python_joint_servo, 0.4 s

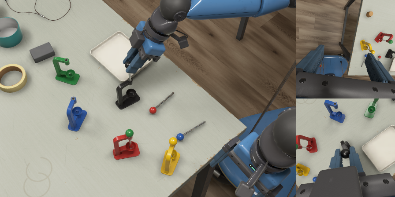R joints 29 -5 107 1 -70 -1, 467 -427 170, 47 -25 -85, -47 -88 0, 20. L joints -21 26 93 7 -106 -160, 576 -3 296, 18 -20 -96, -8 -98 19, 94. Torso joints 831. Camera 899 84 1076, -37 -38 -85, -71 70 -1
right.servo_j([0.505, -0.090, 1.867, 0.010, -1.215, -0.011])
right.gripper.move(0.020)
left.servo_j([-0.366, 0.461, 1.625, 0.125, -1.843, -2.785])
left.gripper.move(0.094)
torso.move(0.831)

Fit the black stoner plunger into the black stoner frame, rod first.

right.servo_j([0.503, -0.095, 1.705, 0.010, -1.047, -0.012])
right.gripper.move(0.000)
left.servo_j([-0.366, 0.460, 1.626, 0.125, -1.843, -2.785])
